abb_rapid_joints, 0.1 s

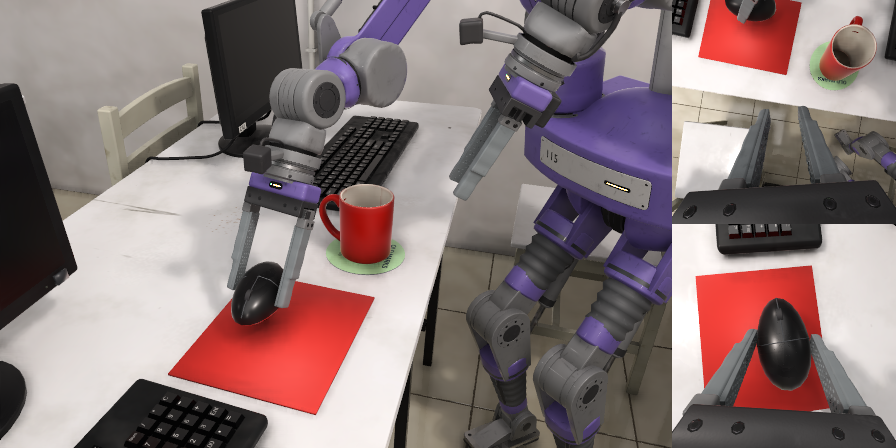R joints -16 48 119 6 54 162, 657 60 57, 42 25 -87, 51 -86 0, 61. L joints 3 1 122 17 62 141, 424 139 184, 35 -24 -90, -52 -86 3, 32. Torso joints 276. Camera 866 647 487, -41 -77 -48, -88 47 0
T_ROB_R: MoveAbsJ [-16.2,48.3,118.8,6.3,53.9,162.3], vmax, fine, tool0;
T_ROB_R: g_MoveTo 61.5;
T_ROB_L: MoveAbsJ [3.0,0.8,121.7,17.5,62.2,140.7], vmax, fine, tool0;
T_ROB_L: g_MoveTo 32.3;
Set_torso [276.1];

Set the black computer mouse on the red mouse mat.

T_ROB_R: MoveAbsJ [-18.2,49.9,121.9,5.0,53.9,164.7], vmax, fine, tool0;
T_ROB_R: g_MoveTo 51.9;
